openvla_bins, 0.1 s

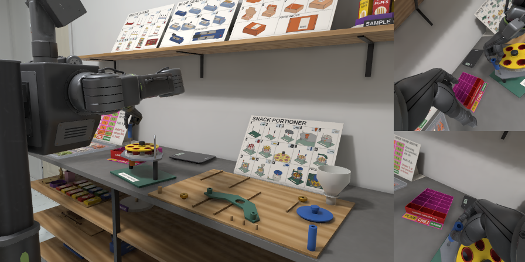R -313 -23 1352, -31 87 39, 63 -11 76, 7, tips 13 25 104, 13 50 105, 6 38 53, -8 37 47, -19 36 43. L -473 -143 1384, -1 99 16, -81 9 -58, 54, tips 13 6 104, 12 -85 105, 5 -36 62, -8 -34 55, -18 -32 50. Base. Camera 420, 1 -99 -16

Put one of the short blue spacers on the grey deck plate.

128 138 130 127 128 127 0 128 128 128 128 128 128 128 128 128 128 128 128 128 128 128 128 128 128 128 128 128 172 128 128 128 128 128 128 128 128 128 128 128 128 128 128 128 128 128 128
